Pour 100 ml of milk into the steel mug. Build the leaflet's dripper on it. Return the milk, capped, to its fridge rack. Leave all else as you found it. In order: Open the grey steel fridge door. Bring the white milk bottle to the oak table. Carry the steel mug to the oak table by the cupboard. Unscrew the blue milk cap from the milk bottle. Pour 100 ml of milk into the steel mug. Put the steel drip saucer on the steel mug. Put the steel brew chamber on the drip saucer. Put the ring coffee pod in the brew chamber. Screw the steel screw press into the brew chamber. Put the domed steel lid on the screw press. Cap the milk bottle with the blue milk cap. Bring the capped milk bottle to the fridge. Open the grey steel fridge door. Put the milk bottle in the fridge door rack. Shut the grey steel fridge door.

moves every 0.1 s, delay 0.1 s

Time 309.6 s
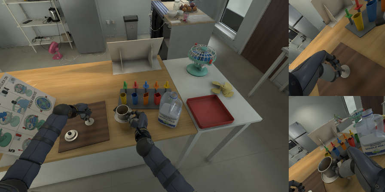C548 R481653355428542555561500579001t515535624i517558626m507544564r490541557l478541551e550634246 L415675367500600500498500400008t515466624i524441626m506444625r490460559l479461554e403622264 E510548

L500459500t502480493i497512495m500507496l500499498
Rt504524491r499501499 L500454500i497513495
L501454500t503479492i497514495m500508496r500499499l500499499
L501454500t503477490i497515494m500509495
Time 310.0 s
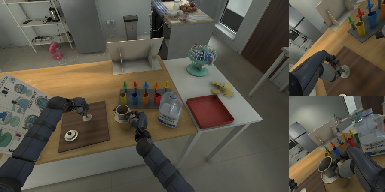C548 R481653355428542555561500579001t515535624i517558626m507545563r490542556l478541551e550634246 L415659367500600500498500400008t515465624i524440626m505444625r490459557l478460552e398619265 E510548

L500455500r500499499l500499499
L500455501t503477491r499499499
L503455500i497516494r499499499
L511457499499501500500
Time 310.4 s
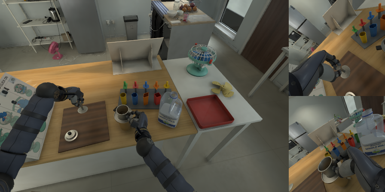C548 R481653355428542555561500579001t515535624i517558626m507545563r489542556l478541551e550634246 L416639367500600500498500400007t515465624i524440626m506444624r490458556l478459551e395614270 E510548

L523465498499502500500
L540479496500504500500
L551491494500506500500
L555497493500506500500
